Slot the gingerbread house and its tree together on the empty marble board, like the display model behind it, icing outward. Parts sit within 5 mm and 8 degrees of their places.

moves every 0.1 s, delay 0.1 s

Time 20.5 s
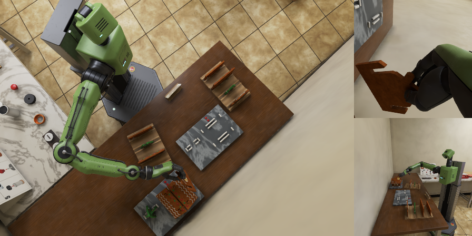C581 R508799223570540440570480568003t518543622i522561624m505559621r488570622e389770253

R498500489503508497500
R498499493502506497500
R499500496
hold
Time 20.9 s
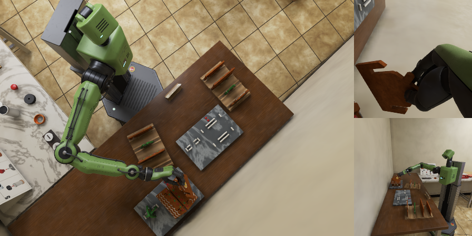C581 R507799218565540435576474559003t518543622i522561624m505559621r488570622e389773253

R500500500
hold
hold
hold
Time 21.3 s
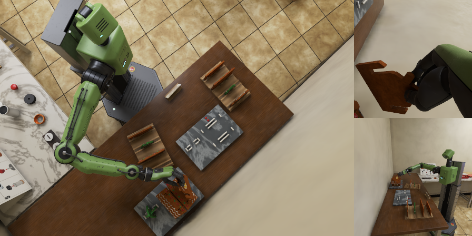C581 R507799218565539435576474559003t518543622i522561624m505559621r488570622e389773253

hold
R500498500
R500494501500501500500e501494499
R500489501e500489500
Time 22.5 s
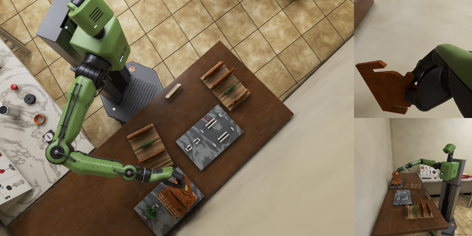C581 R507780218564540434576474559003t518543622i522561624m505559621r488570622e389755253

R499476500e500476500
R499476501e500477500
R499476501e500477500
R499477501e500478500
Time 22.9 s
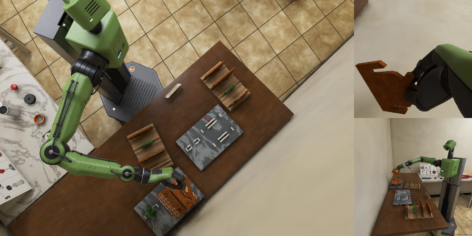C581 R507769218564540434576474559003t518543622i522561624m505559621r488570622e389742253

R499477501e500477500
R499476501e500476500
R499476501e500477500
R499476500e500477500
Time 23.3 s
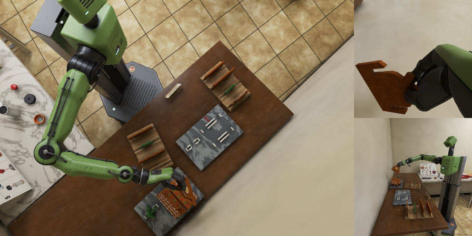C581 R507760218564540434576474559003t518543622i522561624m505559621r488570622e389735253

R499477500e500477500
R499477501e500477500
R499480501e500480500
R499484501e500485499
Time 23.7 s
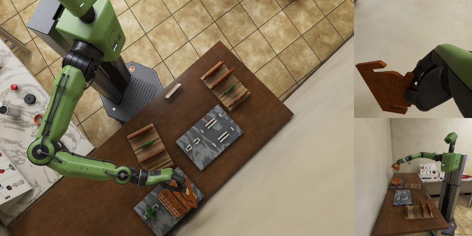C581 R507751218564540434576474559003t518543622i522561624m505559621r488570622e389725253

R500490500
R500496500e500496500
hold
hold
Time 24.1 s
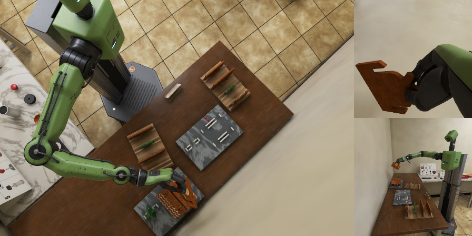C581 R507747218564540434576474559003t518543622i522561624m505559621r488570622e389721253

hold
hold
B500500501
B500500506
B500500515
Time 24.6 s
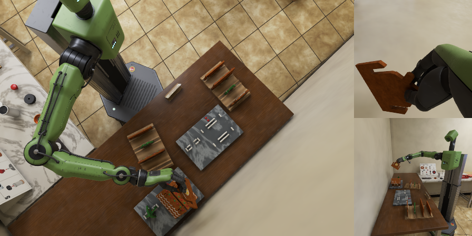C581 R507747218564540434576474559003t518543622i522561624m505559621r488570622e389720253

B500500528
R502499502 B500500539
B500500549
B500500557
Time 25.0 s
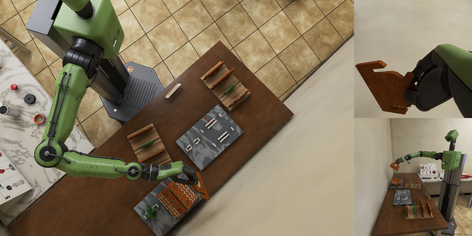C581 R524747229571540442570474567003t518543622i522561624m505559621r488570622e403720251

B500500566
R500500501 B500500572
B500500577
R500500502 B500500580
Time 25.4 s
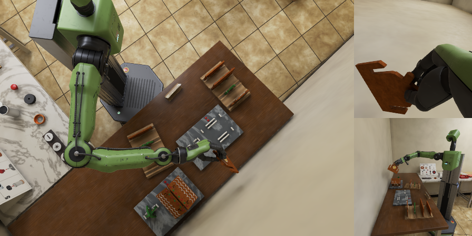C581 R553747255581540457554474580003t518543622i522561624m505559621r488570622e429720252

R500499502 B500500582
B500500581
B500500580
B500500577
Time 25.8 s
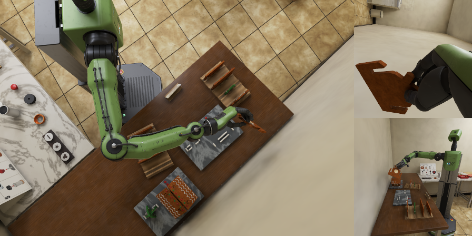C581 R575747288588540475537474589003t518543622i522561624m505559621r488570622e452720257

B500500572
B500500566
B500500558
B500500549
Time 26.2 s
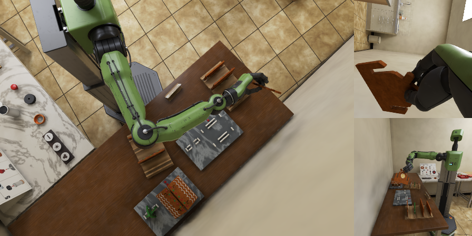C581 R592747327592540496516474595003t518543622i522561624m505559621r488570622e482720271

R500499499 B500500538
B500500528
B500500517
R500500499
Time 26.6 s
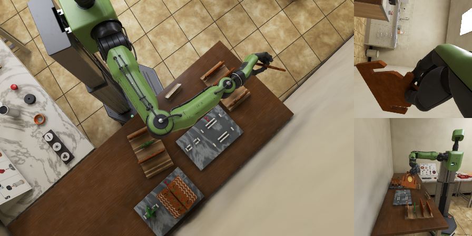C581 R596747343592540504507474596003t518543622i522561624m505559621r488570622e491720278

hold
hold
hold
hold
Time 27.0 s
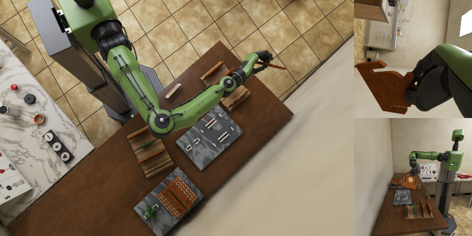C581 R596747343592540504507474596003t518543622i522561624m505559621r488570622e492720278

R501503499501503500500
R501507496503506499500
R502510493504509499500
R504512490504512499500
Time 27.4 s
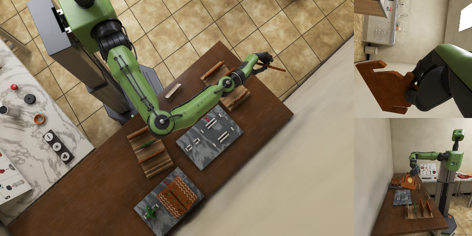C581 R597750341592539498514470594003t518543622i522561624m505559621r488570622e491726277

R506513486505515499500
R507513482505517500500
R506513479505517501500
R505514478505518502500
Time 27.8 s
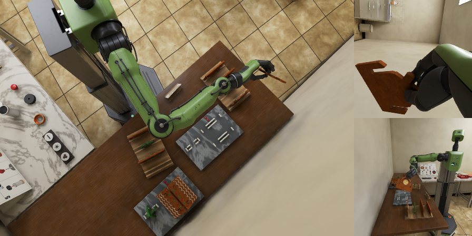C581 R599755334590540482533465588003t518543622i522561624m505559621r488570622e490735277

R504514476505518502500
R504514475505518503500
R503514474505518503500
R502515474505519504500
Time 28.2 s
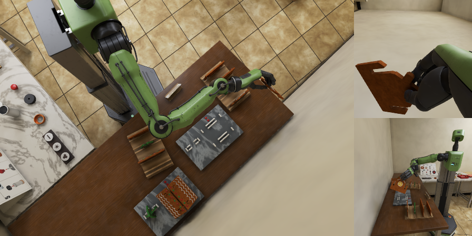C581 R601762321580546461558460571003t518543622i522561624m505559621r488570622e489747279

R500515474505519504500
R499515475505518505500
R498516475505517505500
R497517475506517505500
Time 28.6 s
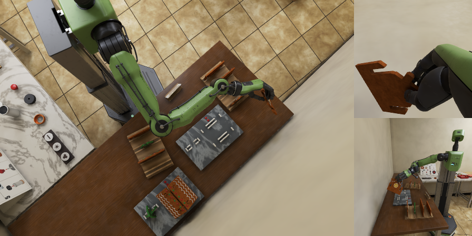C581 R600769310564554446577460550003t518543622i522561624m505559621r488570622e489755283

R495516475506518506500
R493516476505518506500
R492517478505517506500
R491517478505517506500
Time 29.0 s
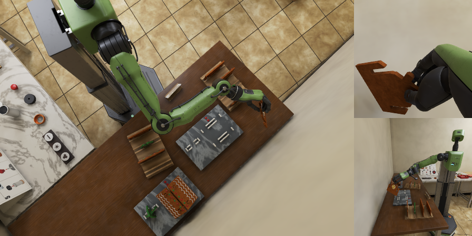C581 R597777299544564437590464525003t518543622i522561624m505559621r488570622e490761286

R489517479506517507500
R488518480506517507500
R487518482506517507500
R485518483506517507500
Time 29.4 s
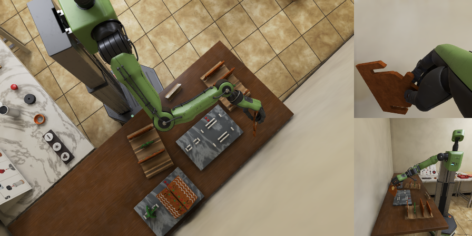C581 R591786291521572434596472499003t518543622i522561624m505559621r488570622e492766290

R484517484505517507500
R483518486505517507500
R483518487506517507500
R482518489506517507500
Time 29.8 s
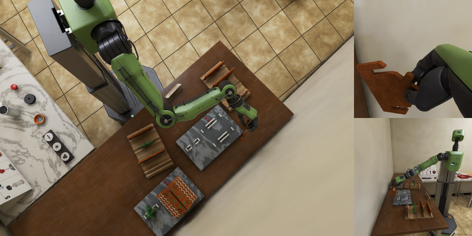C581 R585793285500578437595481476003t518543622i522561624m505559621r488570622e493768293

R481518490505517507500
R480519491505517507500
R480519492505516507500
R481520494504515506500
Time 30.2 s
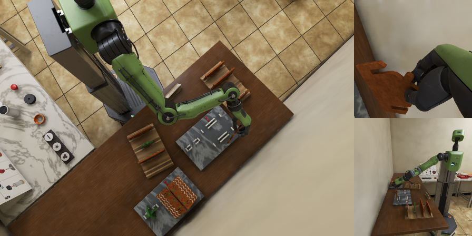C581 R575802281474581448586495450003t518543622i522561624m505559621r488570622e495771298

R485524495504512505500
R489526495503508503500
R493524497502504501500
R497519498502501500500
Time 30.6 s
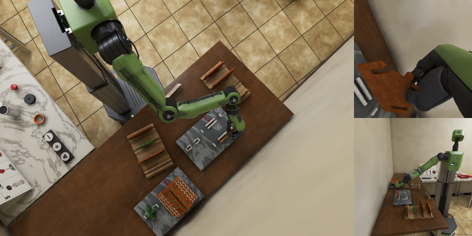C581 R570811280464582455579501439003t518543622i522561624m505559621r488570622e496774300

R499510500
hold
hold
hold
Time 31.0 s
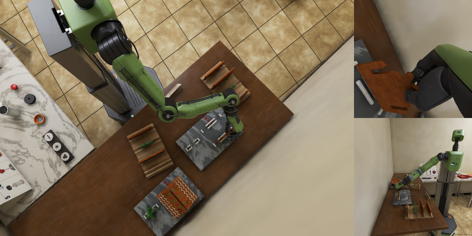C581 R569815280464582456579502439003t518543622i522561624m505559621r488570622e495775301

R500502498500500501500
R500504497
R500505497501500501500
R499506498
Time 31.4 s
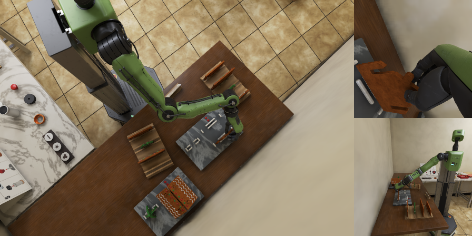C581 R569817279463582456579503439003t518543622i522561624m505559621r488570622e495775301

R499507499
R499507500
R499506500
R500506500501500500500
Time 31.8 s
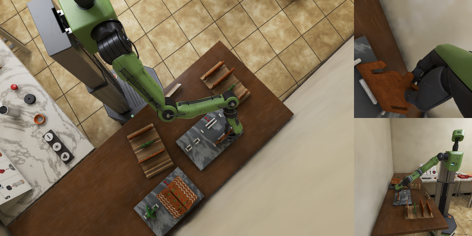C581 R569820278463582457579504439003t518543622i522561624m505558621r488570622e494776302

R500504500
hold
hold
hold
Rt498496500i500503499m501504499
